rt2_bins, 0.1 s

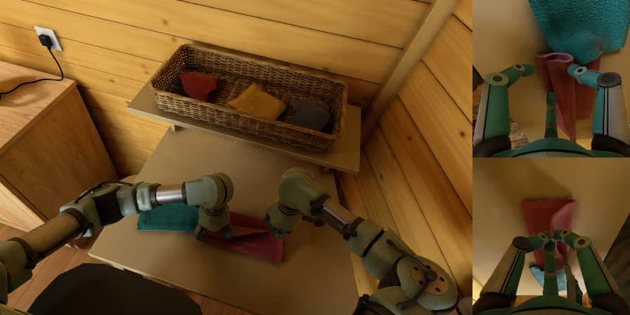R 490 -247 108, 0 0 -100, -86 50 0, 0, tips 0 -6 147, 8 6 148, -6 1 146. L 450 -62 59, 0 -1 -100, 92 39 0, 59, tips 0 38 146, 33 -19 147, -32 -19 147. Base. Camera 118 -174 874, 60 13 -79, 29 -95 7

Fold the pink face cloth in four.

0 128 128 128 128 128 128 158 128 128 128 128 128 128 128 128 128 128 127 129 127 126 131 148 128 128 128 128 128 128 128 128 128 128 128 128
